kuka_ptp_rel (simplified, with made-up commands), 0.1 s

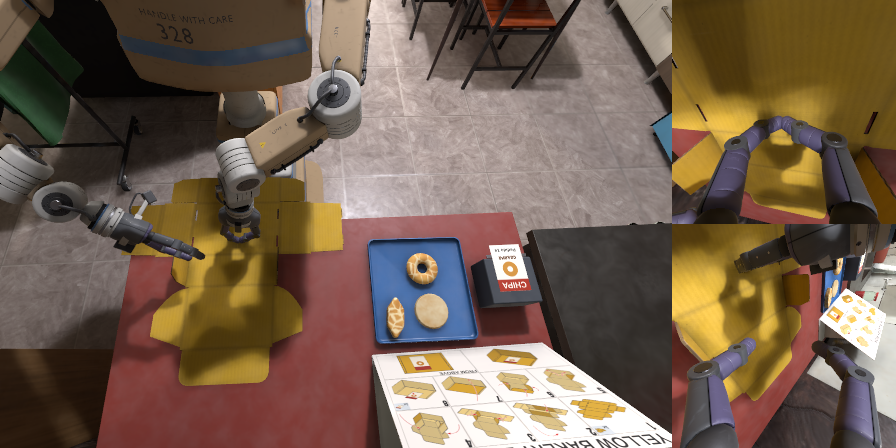R joints 79 32 -92 84 -33 9 70, 510 -59 134, 26 73 -63, 20 60 78, 66, tips 0 -41 146, 0 41 147. L joints 79 0 -99 69 -63 -11 65, 436 13 17, 15 -20 -97, 4 98 -20, 0, tips 0 3 143, 0 -6 146. Torso joints 568. Base. Camera 713 211 800, -37 6 -93, 5 100 5

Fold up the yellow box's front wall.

R: PTP_REL {A1 -2.42, A2 4.09, A3 0.55, A4 4.77, A5 2.25, A6 -1.22, A7 -0.94}
R: GRIP(66.4)
